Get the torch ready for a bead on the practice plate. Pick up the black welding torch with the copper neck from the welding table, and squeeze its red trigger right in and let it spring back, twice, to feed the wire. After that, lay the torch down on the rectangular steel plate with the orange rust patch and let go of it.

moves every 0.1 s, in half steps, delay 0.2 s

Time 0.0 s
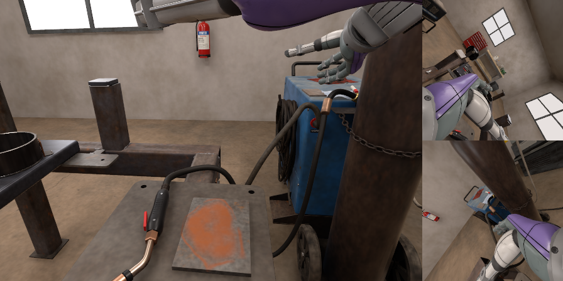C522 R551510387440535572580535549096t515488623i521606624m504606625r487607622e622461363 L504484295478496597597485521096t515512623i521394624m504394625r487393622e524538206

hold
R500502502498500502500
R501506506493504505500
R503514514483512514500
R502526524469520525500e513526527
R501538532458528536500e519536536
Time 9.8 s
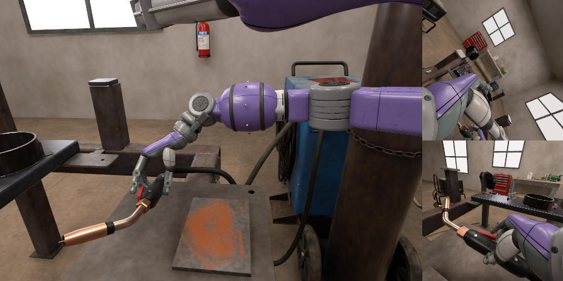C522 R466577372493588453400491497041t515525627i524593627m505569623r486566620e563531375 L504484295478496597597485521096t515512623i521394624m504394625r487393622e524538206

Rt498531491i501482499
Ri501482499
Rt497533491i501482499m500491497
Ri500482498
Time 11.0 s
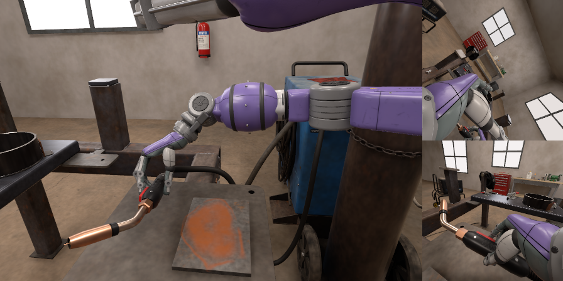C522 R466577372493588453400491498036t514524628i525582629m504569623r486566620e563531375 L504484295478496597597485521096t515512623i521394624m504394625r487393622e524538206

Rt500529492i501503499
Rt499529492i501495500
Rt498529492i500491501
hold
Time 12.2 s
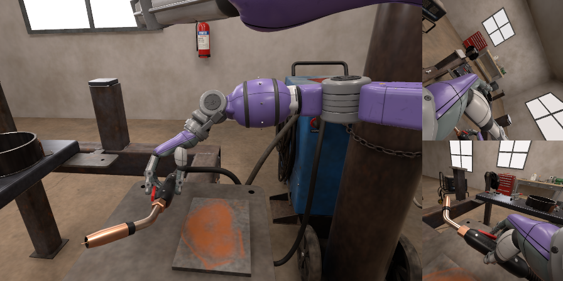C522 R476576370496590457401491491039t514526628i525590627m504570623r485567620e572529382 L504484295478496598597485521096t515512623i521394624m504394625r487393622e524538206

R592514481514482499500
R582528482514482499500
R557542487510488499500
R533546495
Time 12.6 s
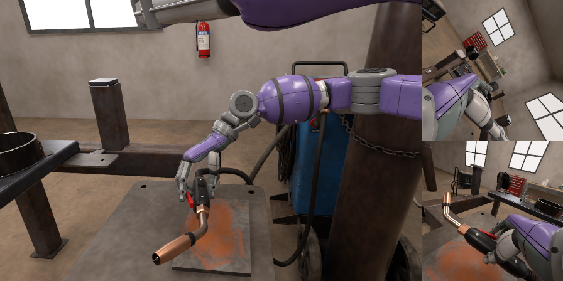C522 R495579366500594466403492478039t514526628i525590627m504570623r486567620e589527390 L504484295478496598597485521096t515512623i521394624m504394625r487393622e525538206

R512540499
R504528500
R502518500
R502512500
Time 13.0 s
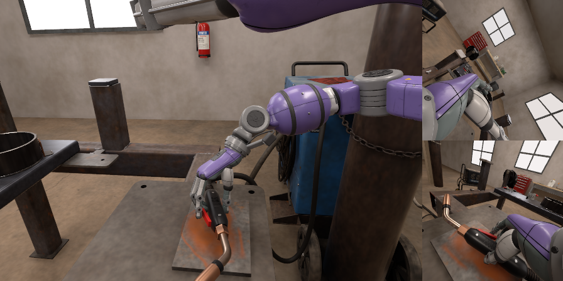C522 R501588365501595468404492474039t514526627i525590627m504570623r486567620e595528391 L504484295478496597597485521096t515512623i521394624m504394625r487393622e524538206

hold
hold
hold
hold
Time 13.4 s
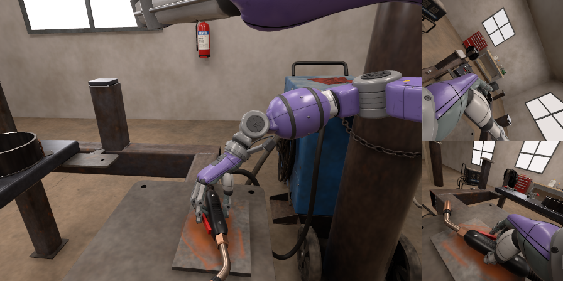C522 R501590365501595469404492474039t514526628i525590627m504570623r486567619e595529391 L504484295478496597597485521096t515512623i521394624m504394625r487393622e524538206

hold
R500500502
Rt502527493m501489496r501491497
R500502502498500500500t501513498m500495498r501494498
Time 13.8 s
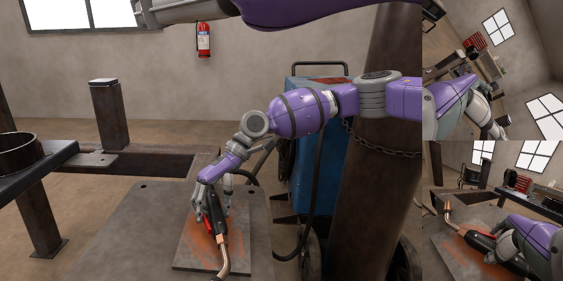C522 R501590365501595469404492474039t514526628i525590627m504570623r486567619e595529391 L504484295478496597597485521096t515512623i521394624m504394625r487393622e524538206

R502500502t499500500m499500500r500500501
Rt499499500i500501500m500501500r500501500
Rt499499499i500502500m500502500r500502500
R500500500t499499499i500503500m500502500r500502500
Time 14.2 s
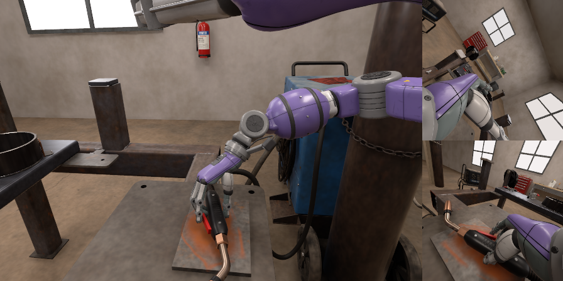C522 R501590365501595468404492473041t515524628i525590627m503571624r486568619e594530391 L504484295478496597597485521096t515512623i521394624m504394625r487393622e524538206

R500498500t500498499i500504500m500503500r500503500
Rt500493498i499508499m500509501r500510501
R500496500t500487497i497509498m500515501r501516502
R500488500t500480497i497508497m500518501r501518501
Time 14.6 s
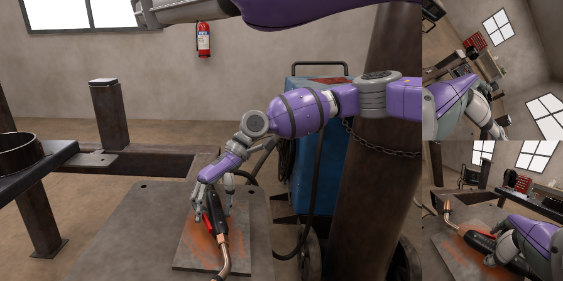C522 R501590365501595468404492474047t515522627i525595627m503574624r486571619e595529391 L504484295478496597597485521096t515512623i521394624m504394625r487393622e524538206

R500478500t500479499i497506498m501519501r501516500
R500464500498500502500t500483500m501516501r501515500
R500450498496498504500m500508500
R500446500489496511500m500501500
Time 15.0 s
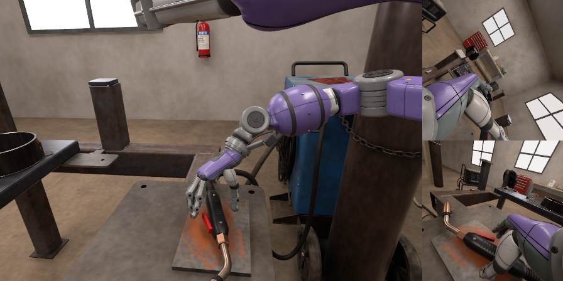C522 R501587365501595468404492474085t515499624i522603625m504596625r487592621e595529391 L504484295478496597597485521096t515512623i521394624m504394625r487393622e524538206

R500450502482494516500
R500456504476494522500m500499500
R498458502476494522500
R496458502476496522500
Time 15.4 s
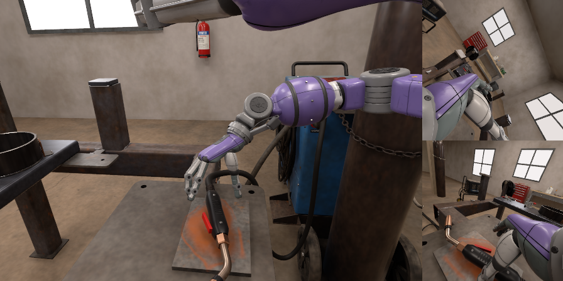C522 R501576365493591459406481472094t514493624i521605624m504600626r488600621e598527392 L504484295478496597597485521096t515512623i521394624m504394625r487393622e524538206

R494458501474494524500
R490460499474494524500
R488460499476494524500e492504499
R488466499478494520500
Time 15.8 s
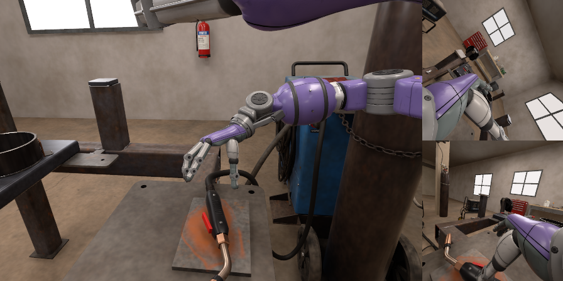C522 R499567365481580444412461474094t514493624i521605624m504600626r488600621e600528392 L504484295478496597597485521096t515512623i521394624m504394625r487393622e524538206

R488472499482496516500
R492486499489498509500
R496494500
hold
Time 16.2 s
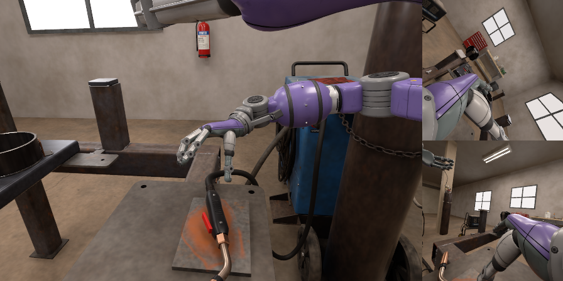C522 R497560364473569432419446477094t514493624i521605624m504600626r488600621e599530392 L504484295478496597597485521096t515512623i521394624m504394625r487393622e524538206

hold
hold
hold
Ri500499501
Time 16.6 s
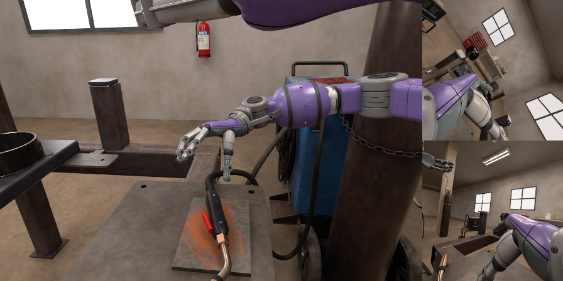C522 R496560364473568432419445478094t514493624i521605624m504600626r488600621e598530392 L504484295478496597597485521096t515512623i521394624m504394625r487393622e524538206

Ri500498501
Ri500497501
Ri500496501
hold
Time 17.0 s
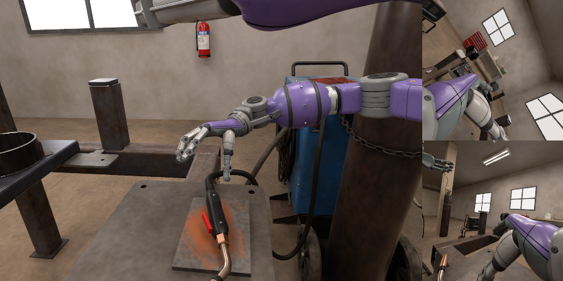C522 R496560364473568432419446478094t514493624i521604625m504600626r488600621e598530392 L504484295478496597597485521096t515512623i521394624m504394625r487393622e524538206

hold
hold
hold
hold
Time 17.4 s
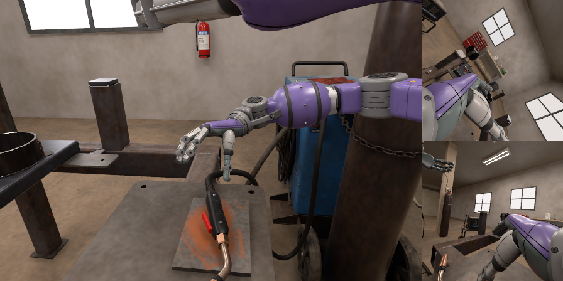C522 R496560364473568432419446478092t514493624i521600626m504600626r488600621e598530392 L504484295478496597597485521096t515512623i521394624m504394625r487393622e524538206

hold
hold
hold
hold
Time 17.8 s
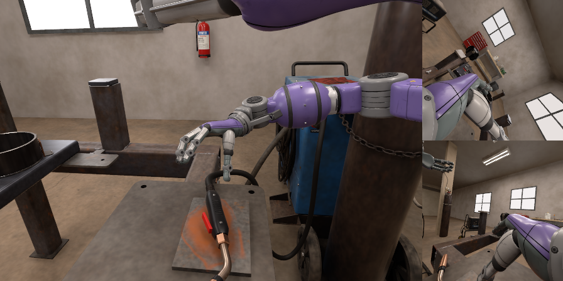C522 R496560364473568432419446478092t514493624i521600626m504600626r488600621e598530392 L504484295478496597597485521096t515512623i521394624m504394625r487393622e524538206

done
